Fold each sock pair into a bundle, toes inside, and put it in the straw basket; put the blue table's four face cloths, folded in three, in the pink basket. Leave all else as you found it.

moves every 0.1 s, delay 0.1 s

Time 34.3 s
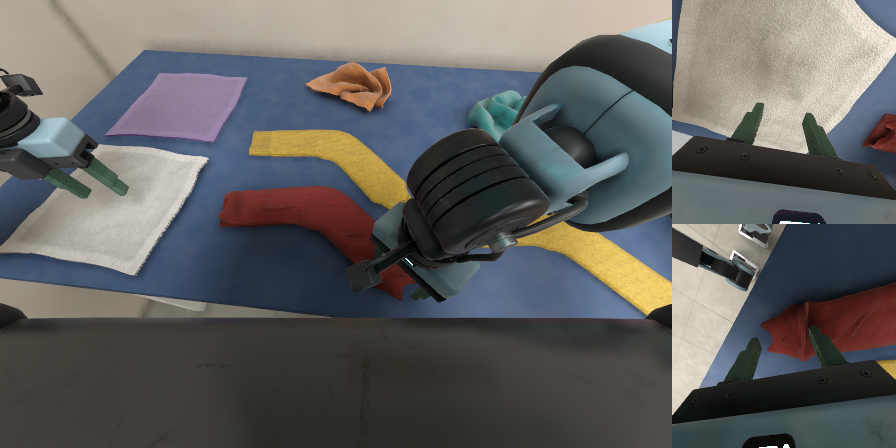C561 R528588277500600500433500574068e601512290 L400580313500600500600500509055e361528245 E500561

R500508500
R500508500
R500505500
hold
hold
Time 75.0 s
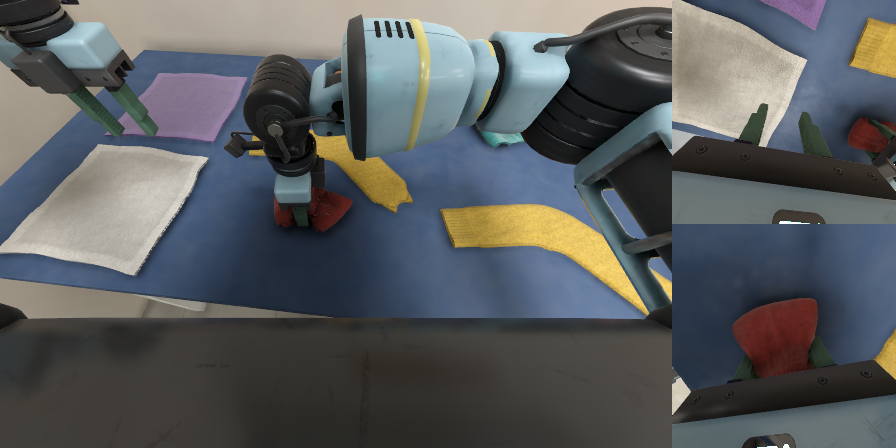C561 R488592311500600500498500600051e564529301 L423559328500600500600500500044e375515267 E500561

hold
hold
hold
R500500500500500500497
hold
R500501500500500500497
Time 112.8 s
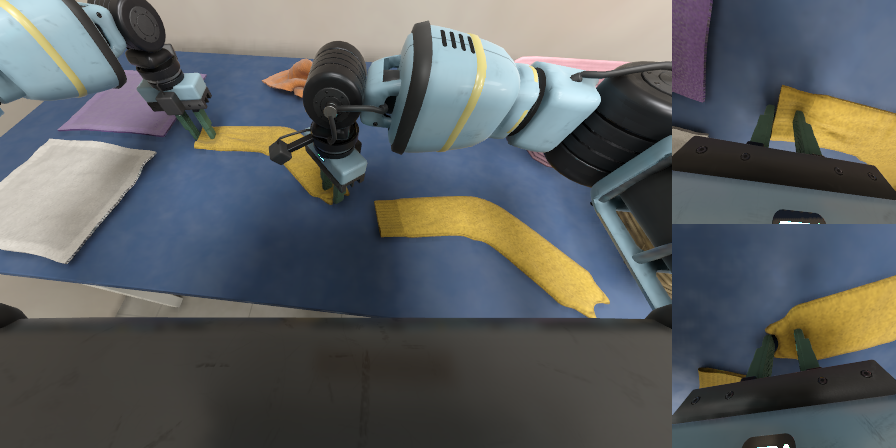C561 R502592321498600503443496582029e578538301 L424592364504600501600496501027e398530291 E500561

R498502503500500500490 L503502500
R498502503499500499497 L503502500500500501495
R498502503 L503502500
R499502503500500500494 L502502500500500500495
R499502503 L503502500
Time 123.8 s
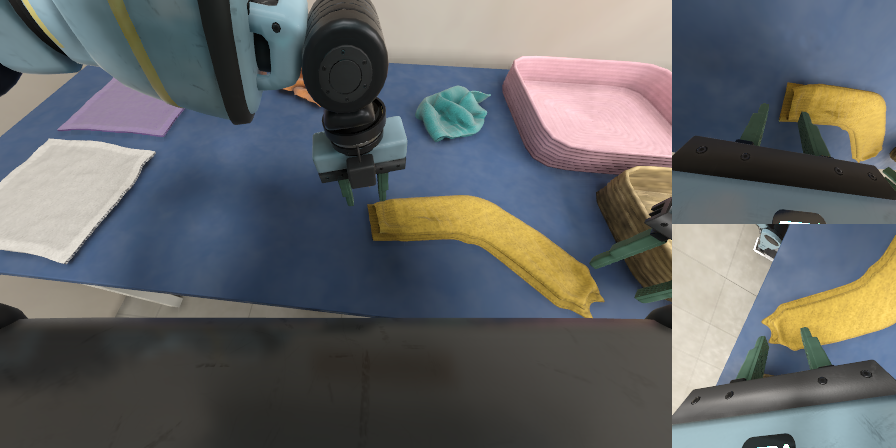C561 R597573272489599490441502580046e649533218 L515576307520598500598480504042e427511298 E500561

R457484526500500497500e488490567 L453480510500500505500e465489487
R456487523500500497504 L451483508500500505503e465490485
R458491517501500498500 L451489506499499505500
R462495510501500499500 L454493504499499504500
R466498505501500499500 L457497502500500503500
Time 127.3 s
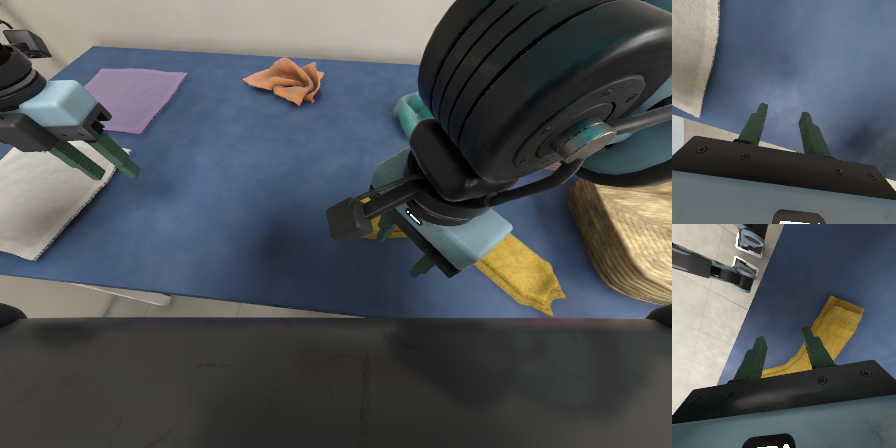C561 R525569279500600500441500581050e600519292 L416568313500600500600500505045e366520253 E500561

B497464500
B497462500
B496462500
B496462500
B496462500
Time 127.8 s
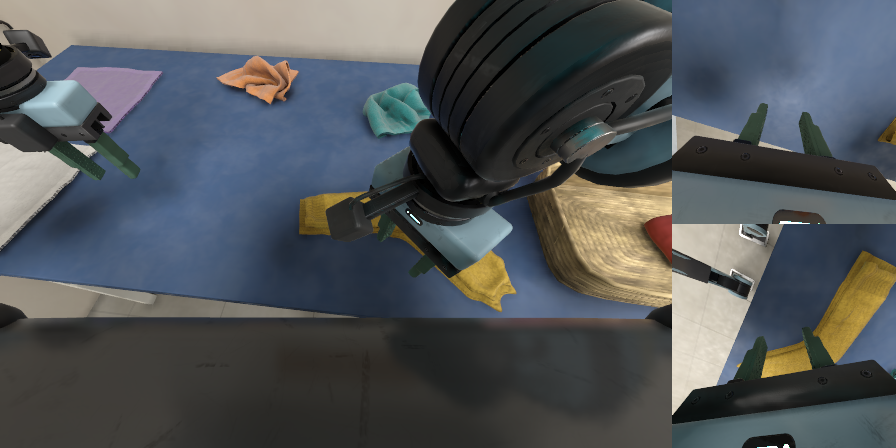C561 R525569279500600500441500581050e600519292 L416568313500600500600500505045e365520253 E500561

B496462500
B496463500
B497465500
B497467500
B497470500
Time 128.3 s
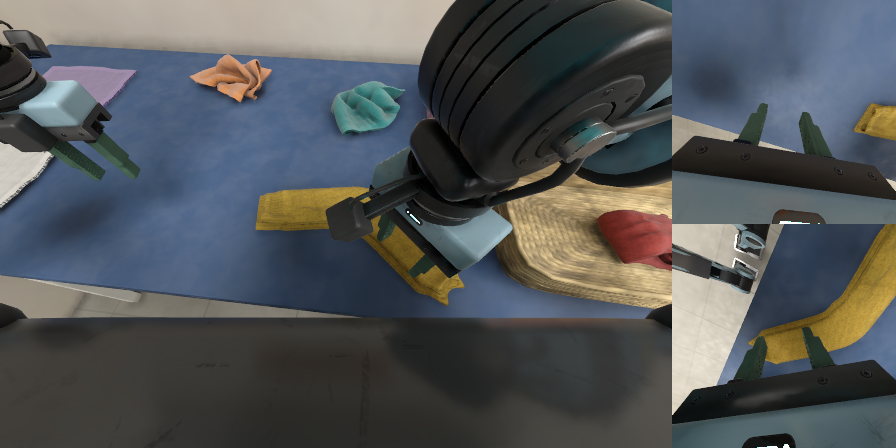C561 R525569279500600500441500581050e600519293 L416567313500600500600500505045e365520254 E500561

B497472500
B497475500
B498478500
B499482500
B499486500
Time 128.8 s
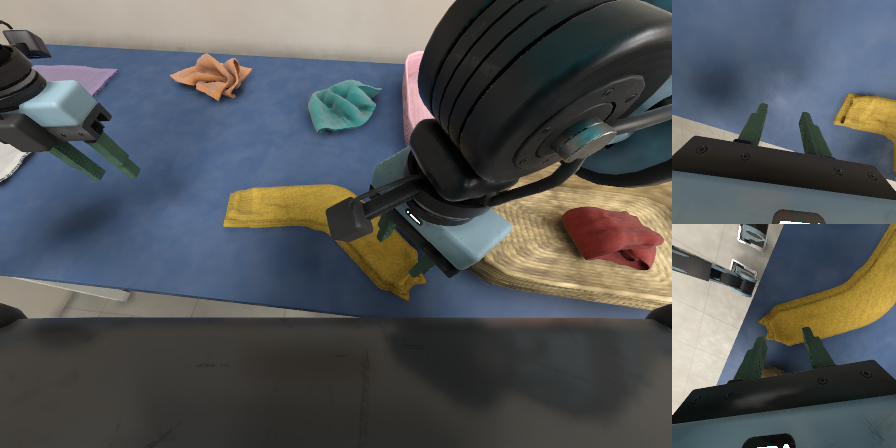C561 R525569279500600500441500581050e600519293 L416567313500600500600500505045e365520254 E500561

B499491500
B499495500
hold
hold
R503512496
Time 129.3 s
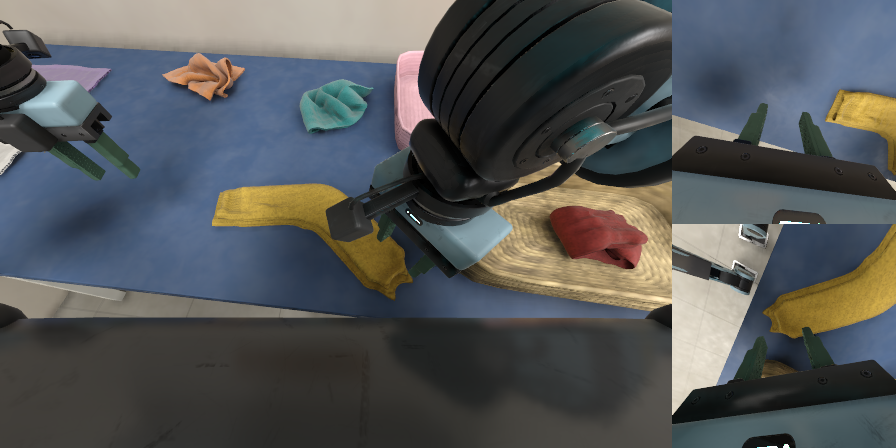C561 R525569279500600500441500581050e600519293 L416568313500600500600500505045e366520254 E500561

R506524492501500501500
R508528492
R507526493501499501497
R504523495501499501500
R502520497502500501500
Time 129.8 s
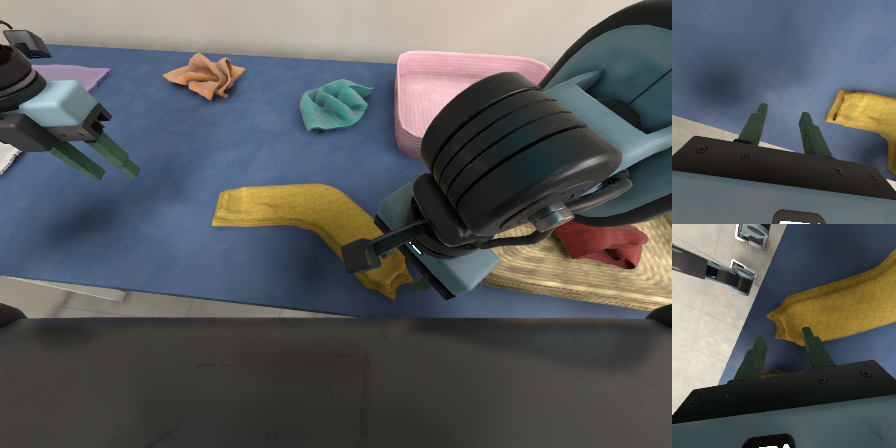C561 R528580276499600501441498580049e603526292 L416568313500600500600500505045e366520253 E500561

R501517498501500501500
R501515499e502508500
R500513500e499504500
R500512500e498506500
R500510500
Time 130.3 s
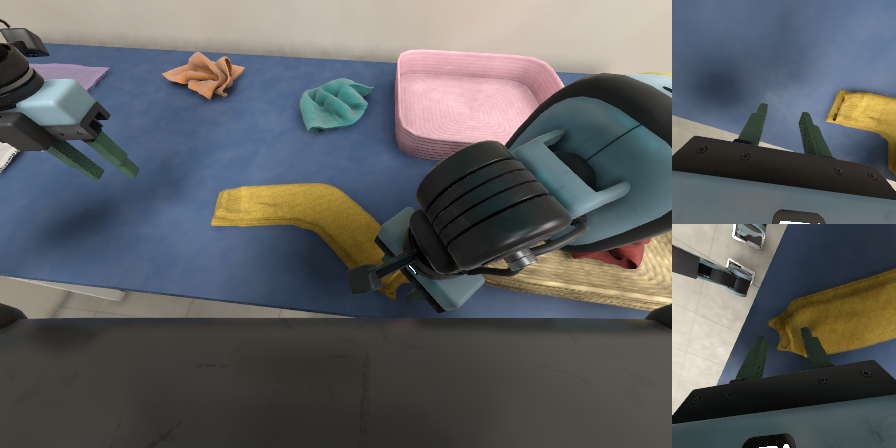C561 R528588275498600502440497580047e604531292 L416567312500600500600500505045e366520253 E500561

R500509500
hold
hold
hold
hold
hold
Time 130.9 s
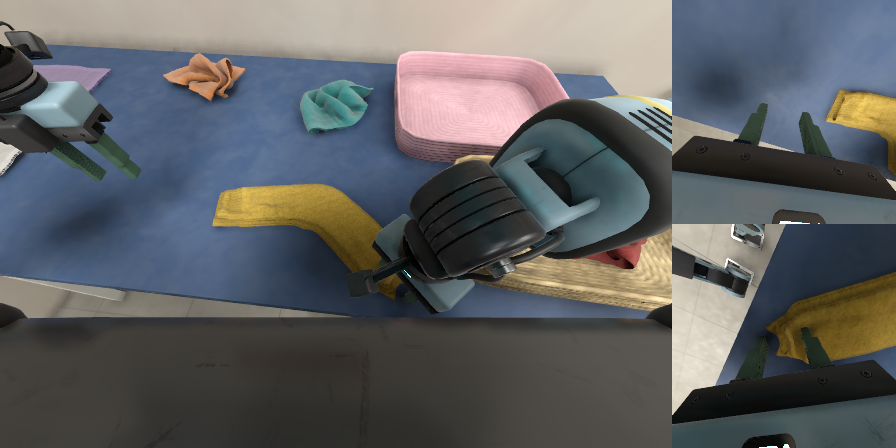C561 R528592275498600503440496580047e604534293 L416568313500600500600500505045e366520254 E500561

hold
R500502500500500500495
R500502501
R499502502499500499494
R499502502
R499502502499500499494
R498502503500500500500
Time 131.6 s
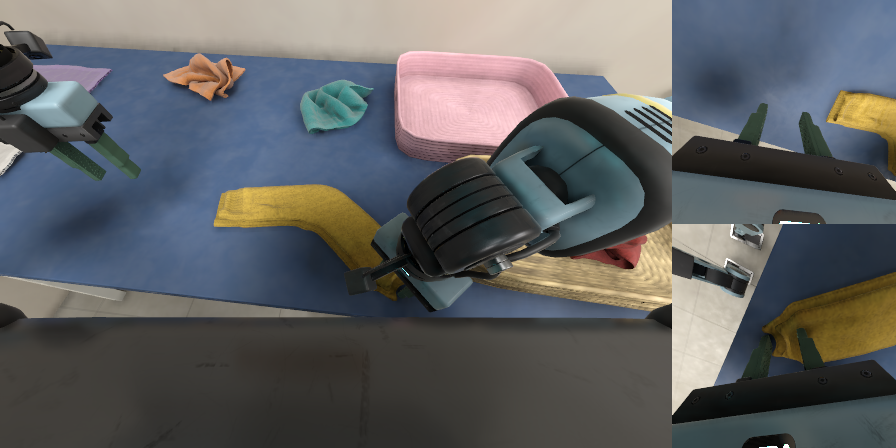C561 R528592276498600503440496580036e604534293 L416568313500600500600500505045e366520254 E500561

R498502503500500500494
R498502503
R499502502499500499494
R498502503
R498502502500500500491
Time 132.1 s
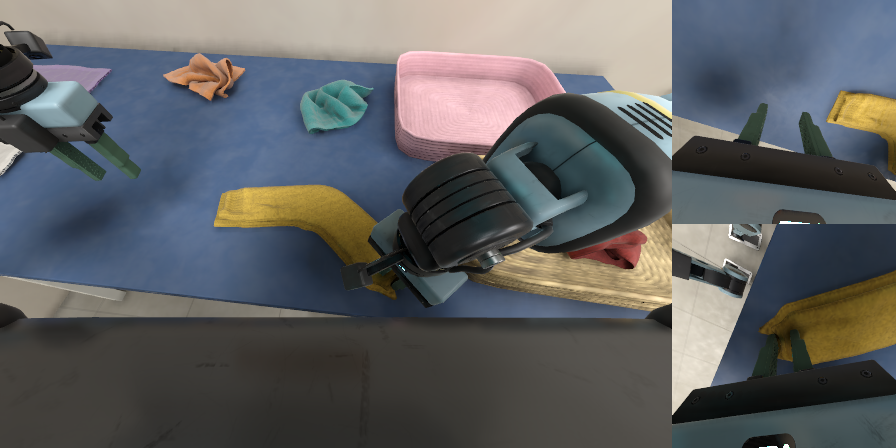C561 R527592277498600503440496580018e603534293 L416568313500600500600500505045e366520254 E500561

R498502503500500500491
R499502502499500500497
R498502503
R498502503
R498502503
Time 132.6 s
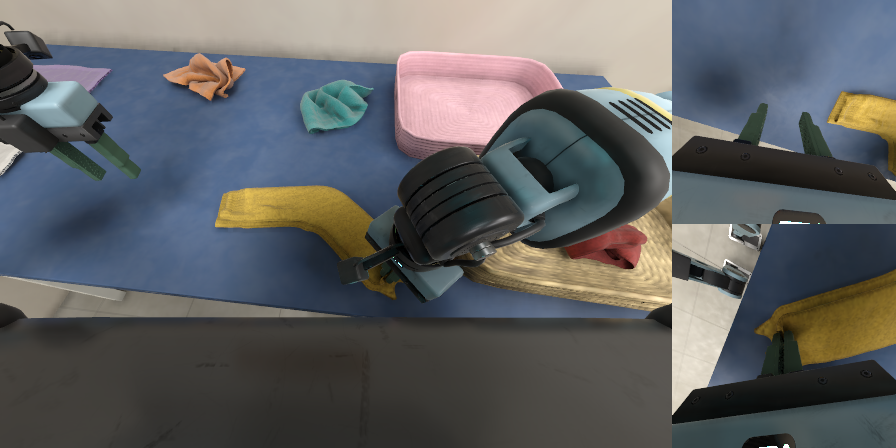C561 R526592278498600503441496580003e602534293 L416568313500600500600500505045e366520254 E500561

hold
R499502502
hold
hold
hold
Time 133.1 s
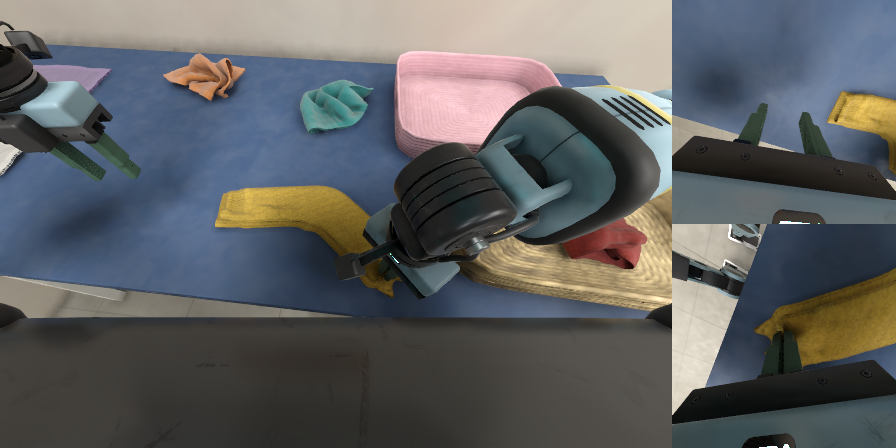C561 R525592279498600503441497580003e602534294 L416568313500600500600500505045e366520254 E500561

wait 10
R500499501500500500509
R500497500500500500523
R500495500501500500500
R501492499502500501518
R502491497502500501500
R504491495502500501516
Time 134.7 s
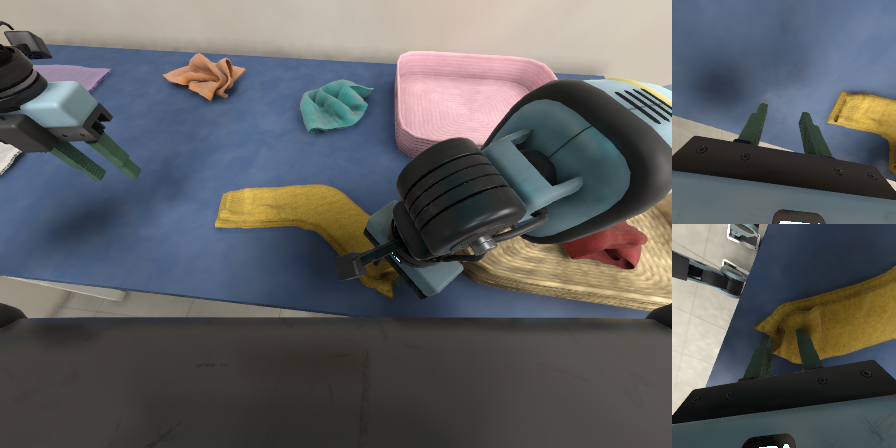C561 R525590279497600504441495580040e602532293 L416568313500600500600500505045e366520254 E500561

R504490494502500502500
R505490494
R503494496
R501498498
R500500500500500500500
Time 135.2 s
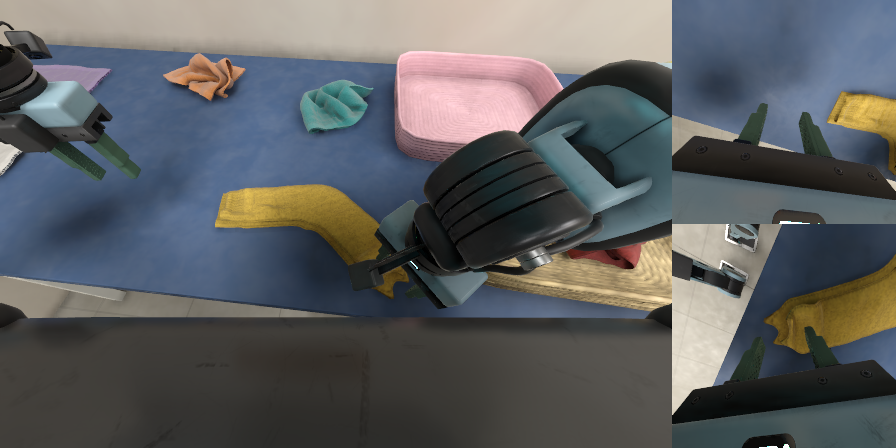C561 R527585277495600507441492580056e605530292 L416568313500600500600500505045e366520254 E500561

hold
R500501500
R496506500
R493511501
R493512502
R496510501e495503502
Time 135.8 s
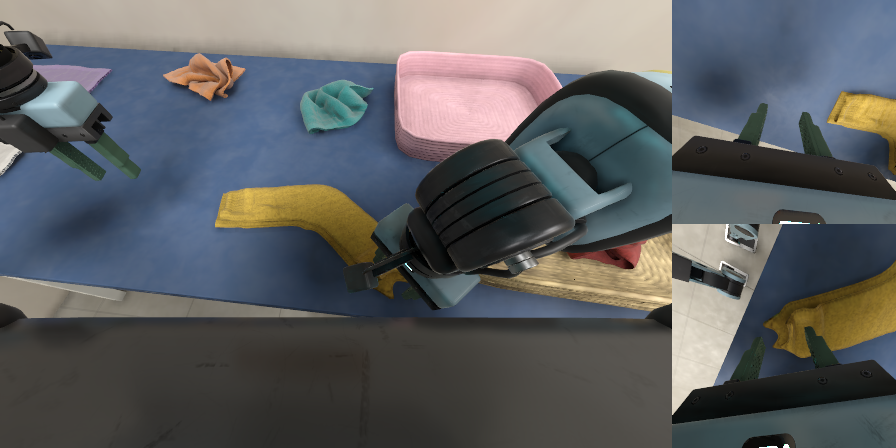C561 R526587277495600507441492580056e603532293 L416568313500600500600500505045e366520254 E500561

R499508500
R500506500
R500506501
R500504501
R500502500
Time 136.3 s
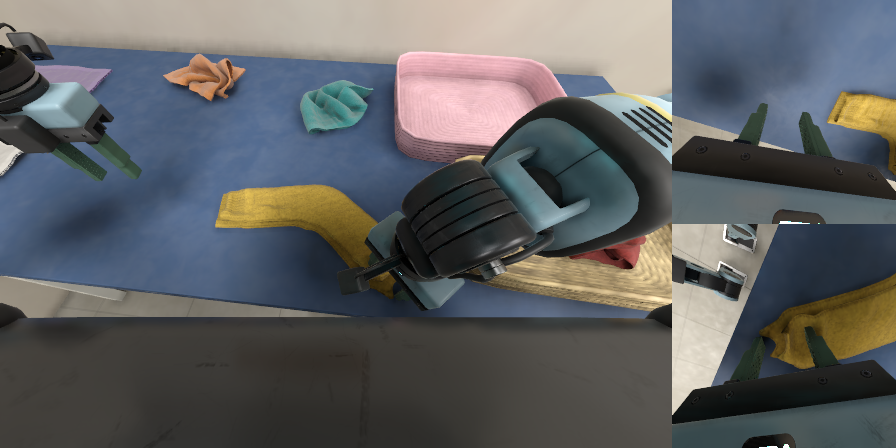C561 R525592277495600507441492580056e602534294 L416568313500600500600500505045e366520254 E500561

hold
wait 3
R500502500500500500494
R499502501
R499502502501500500494
R498502503
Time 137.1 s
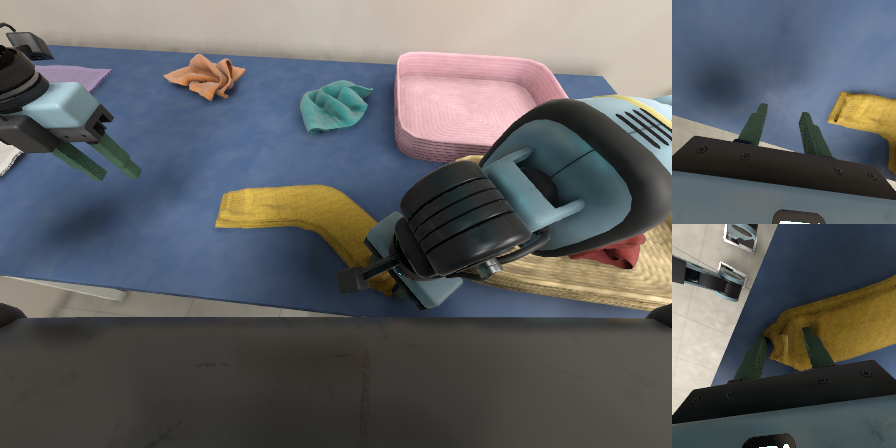C561 R525592277495600506441492580045e602534294 L416568313500600500600500505045e366520254 E500561

R498502503500500500494
R498502503
R499502503500500500494
R498502503
R498501502501500500495
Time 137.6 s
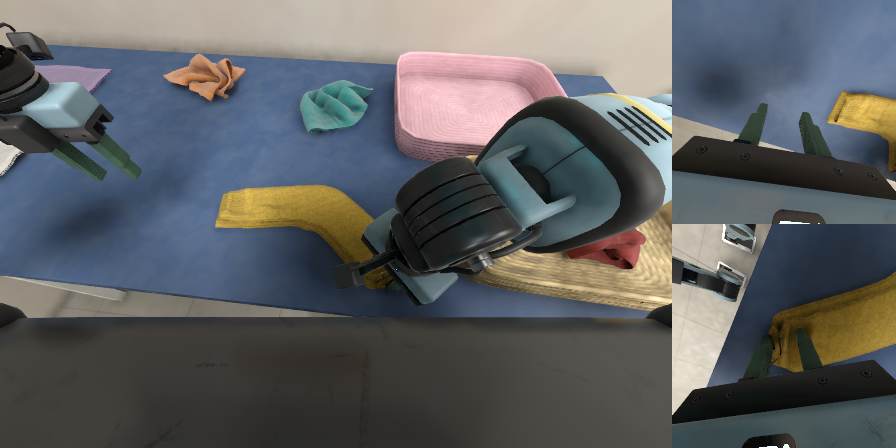C561 R524592279495600506441492580033e601534294 L416568313500600500600500505045e366520254 E500561

R498502503
R499502502500500500494
R499501502
R499502502499500500494
R498502503
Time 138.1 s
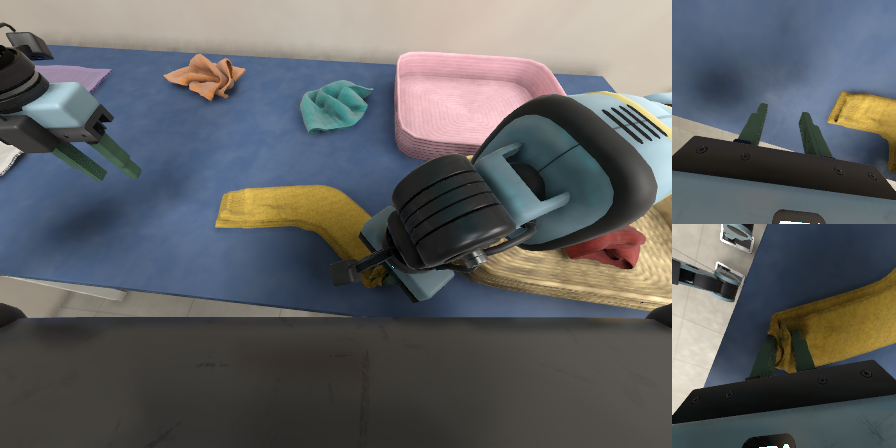C561 R523592280495600507441491580017e601534294 L416568313500600500600500505045e366520254 E500561

R498502502500500500495
R498502503
R499502502500500499494
R499502503500500500494
R499503502
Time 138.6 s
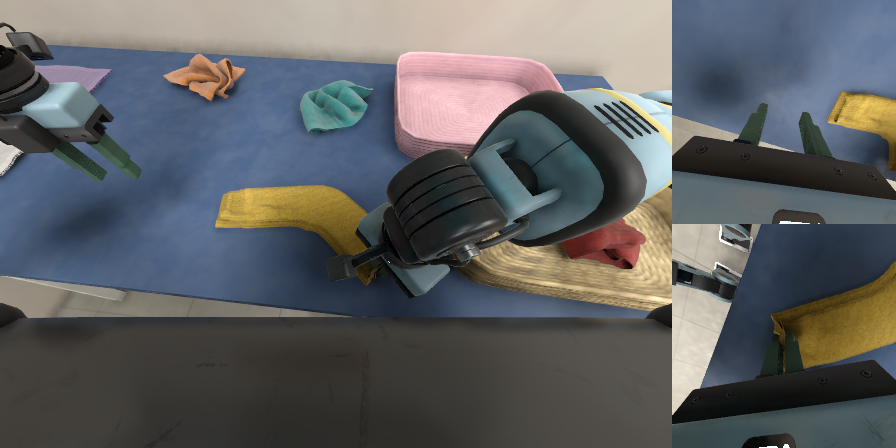C561 R522592281495600507441491580005e600534295 L416568313500600500600500505045e366520254 E500561

R498503503
hold
R499503502500500499490
hold
hold
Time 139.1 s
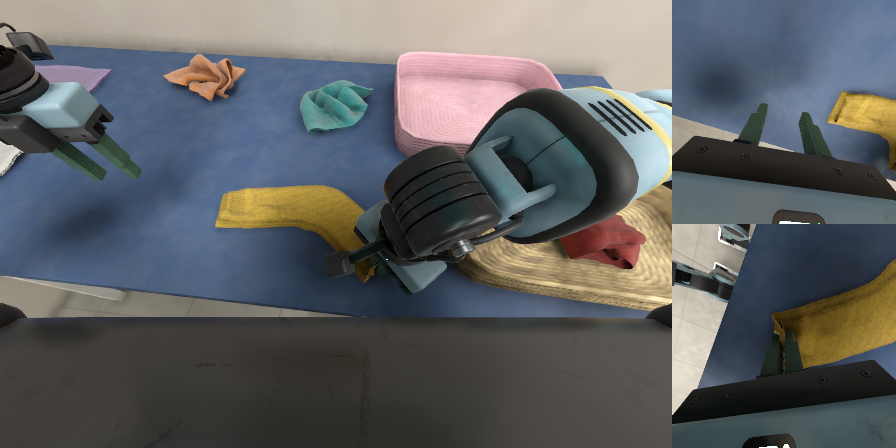C561 R521592282495600507441491580005e599534295 L416568313500600500600500505045e366520254 E500561

hold
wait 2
Re500512500
Re501520500
R500502501e501521500
R499495501499500499500e498510501
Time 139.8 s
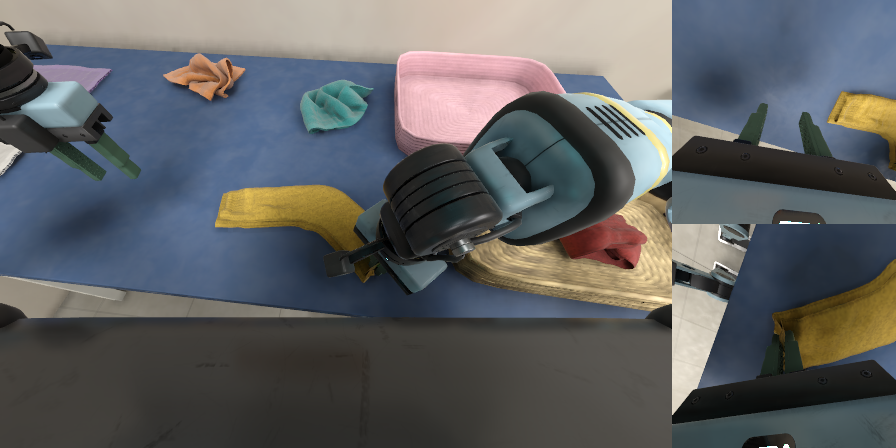C561 R521592282495600507441491580005e599538295 L416568313500600500600500505045e366520254 E500561

R498486503498499498500
R496481505497499498500
R495480506497498498500
R494480507498497498500
R493480508499495498500
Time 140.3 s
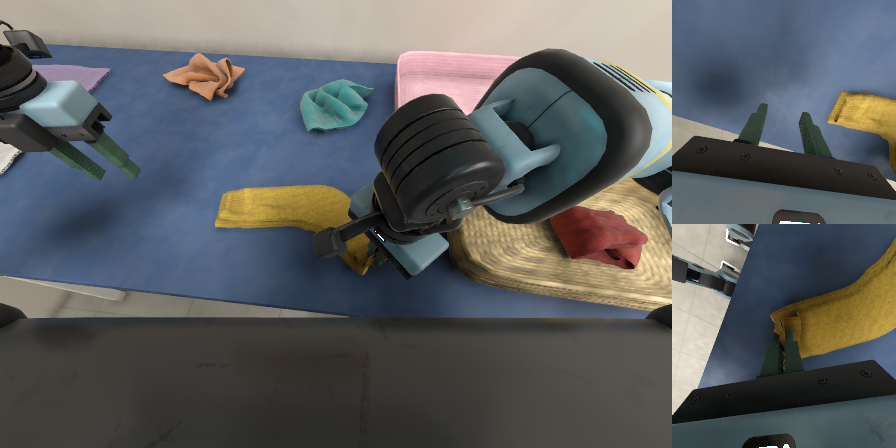C561 R520584284498600503439496579005e597537296 L416568313500600500600500505045e366520254 E500561

R491482509499494499500
R489483511498494499500
R489485512498495499500
R489487513499494499500
R489488514499493498500
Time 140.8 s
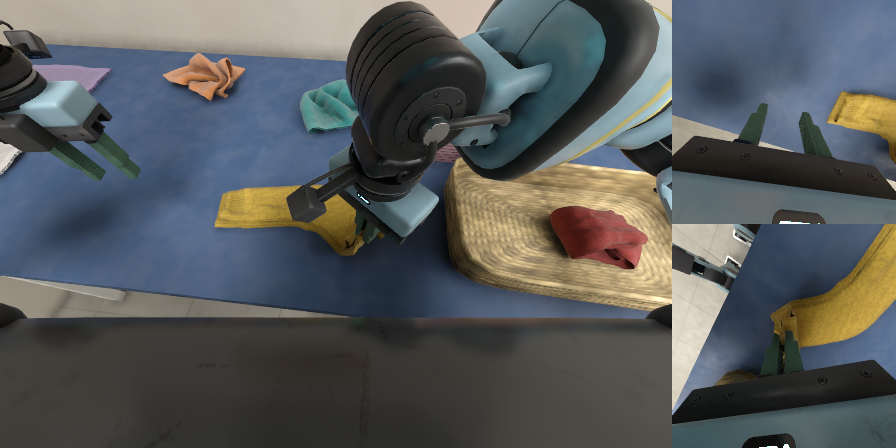C561 R514574290500600500431500573005e591531298 L416568313500600500600500505045e366520254 E500561

R488489515498493497500
R487490516498493497500e482486503
R487491516498493497500e485478501
R487492516498493497500e484482501
R486494516498493497500
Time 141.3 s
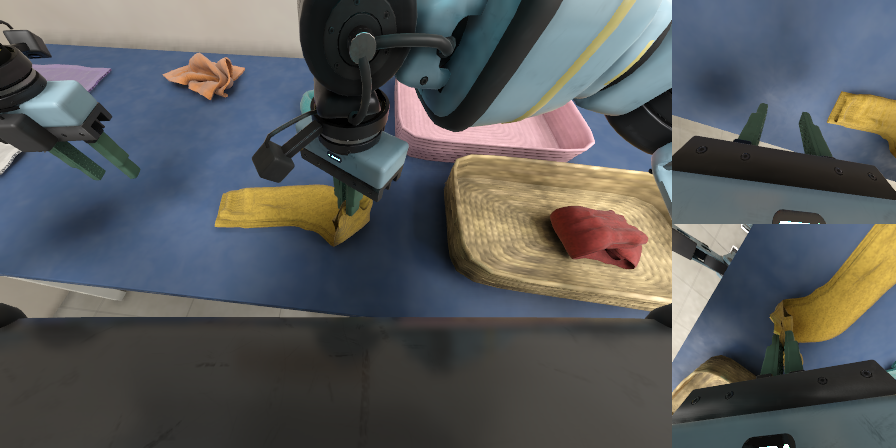C561 R508569298505600496423507563004e582525299 L416568313500600500600500505045e366520254 E500561

R486498514498493497500
R484499512499493498500e479494502
R483503510499493497500e478488500 Le500500500
R482505509499493497500e476492500
R481507508499493498500e475498500
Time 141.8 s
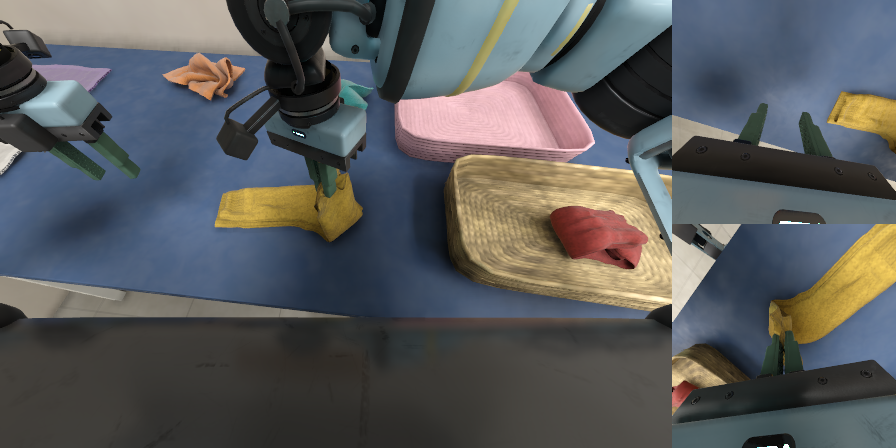C561 R499569305512599494416513552004e570520300 L416568313500600500600500505045e366520254 E500561

R480509507499493498500
R480510507499493498500
R481509506499494497500
R482511506499494497500
R482512506499493497500
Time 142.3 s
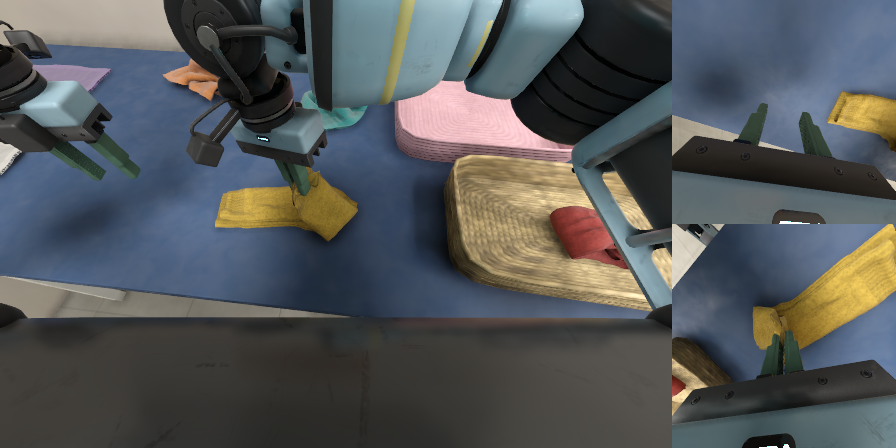C561 R489573309517598493411519541004e557521300 L416568313500600500600500505045e366520254 E500561

R482513505499493496500
R483515505499494496500
R486516504499494497500e477512496
R491518502499494497500e484518497
R495520501e489520499
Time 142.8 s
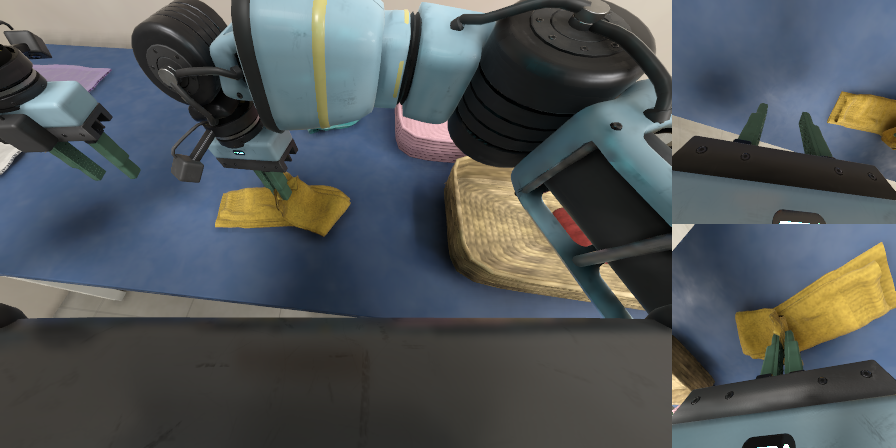C561 R480581311524597493408525530004e543526298 L416568313500600500600500505045e366520254 E500561

R497521501500499499500
R499515500
R500505500
hold
hold
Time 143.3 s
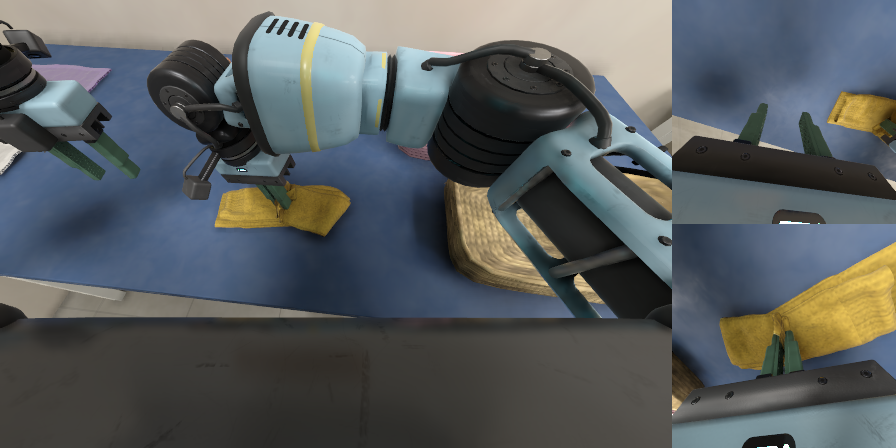C561 R479588311526596493408527528004e540532297 L416568313500600500600500505045e366520254 E500561

R501501499
R502503497500500500510
R501502498500500500504
R499501499500500500503
R498500500
R497500501
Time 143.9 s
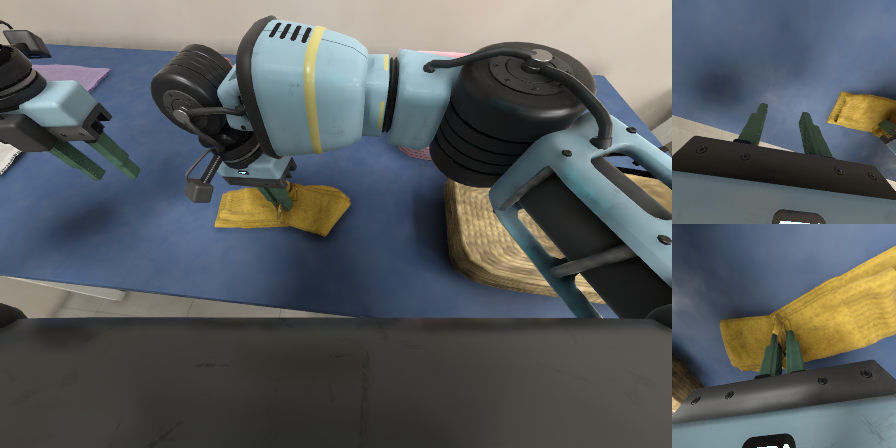C561 R480589311526596493408527528011e540533298 L416568313500600500600500505045e366520254 E500561

Re499506499
Re499512500
R500500500500500500507e500515500
R499500500
R498500501500500500506
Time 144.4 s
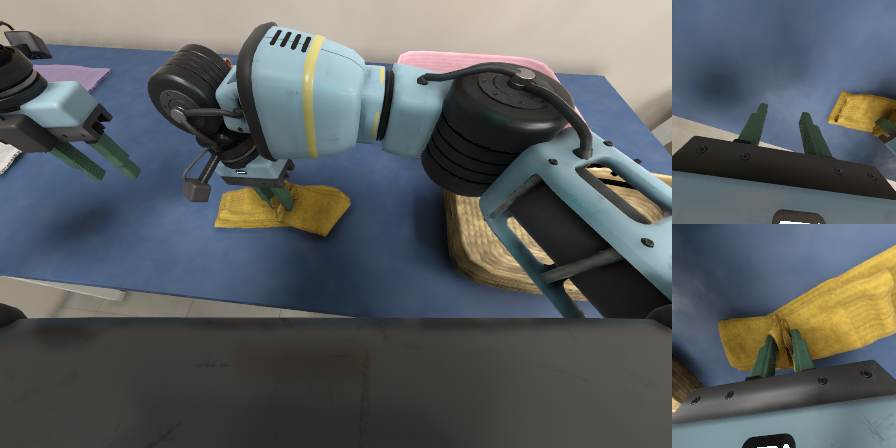C561 R479589311526596493408527528022e540537297 L416568313500600500600500505045e366520254 E500561

R497499501e498494499
R497498501500500501504e498490500
R497493501501500502500
R497488501501500503504
R498483500501500503500
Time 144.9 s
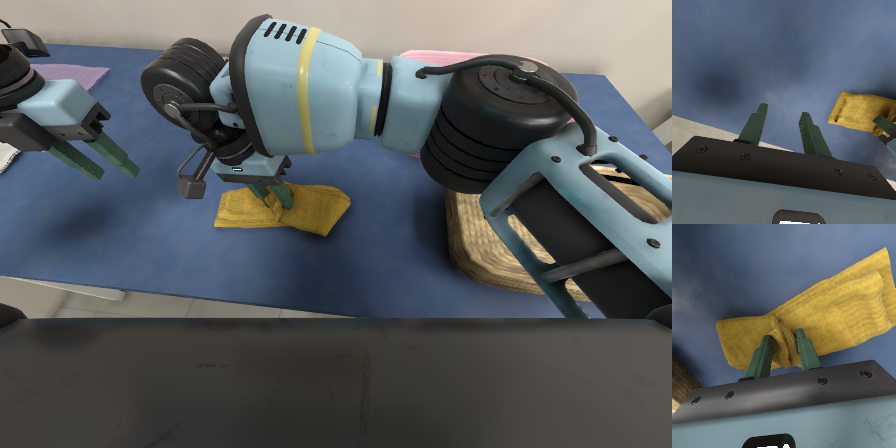C561 R477587311525597494408525528032e539534297 L416567312500600500600500505045e366520253 E500561

R498480501501500503500
R499485501
hold
hold
hold
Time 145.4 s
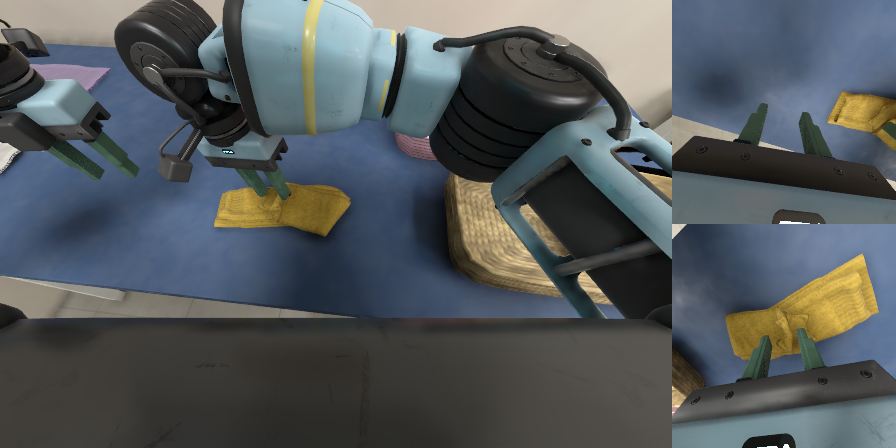C561 R477579312521598495407521529036e540530297 L416567313500600500600500505045e366520253 E500561

hold
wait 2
R510483502501501503508e517480503 L500501500
R521467503501503507515e534462505 L500502500e500499500
R528465503502505508500e542467505 L502503500
R531475501502506507504e543481504 L503504500
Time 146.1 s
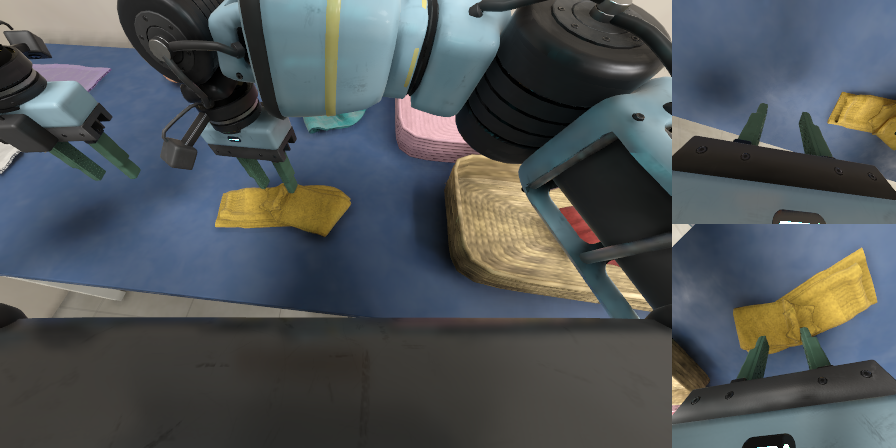C561 R481573312516599496406517531051e547523299 L416568313500600500600500505045e366520254 E500561

R534483500501506505500 L505505501
R538487500501507503505 L509505501
R542490499501507502500 L514505501
R544492499501507502504 L517506500
R545493498501507503500 L519506500
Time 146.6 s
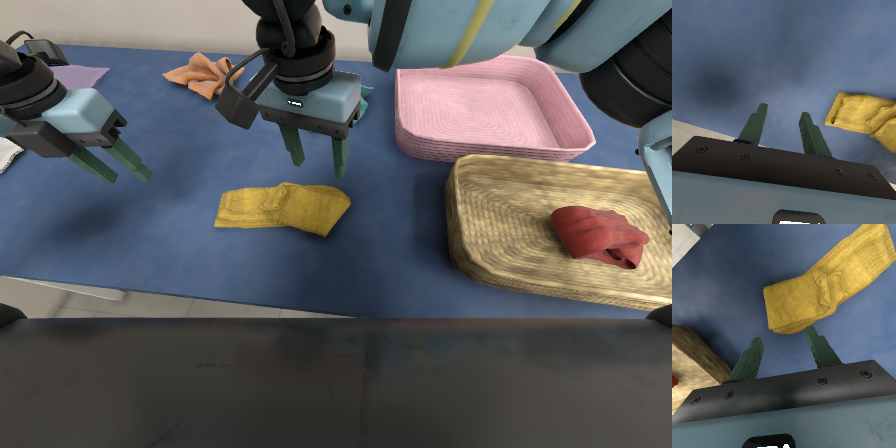C561 R500563312507600498410507542060e572517299 L420570313500600500600500505045e367520256 E500561

R546494498501508503504 L521506501500500500503
R547495498501508502500 L521507501e510493514
R547495498500507502503 L521507501e510495514
R546495497500507502500 L519506500e508498512
R545496498500508501500 L518506500500500498500e507499510
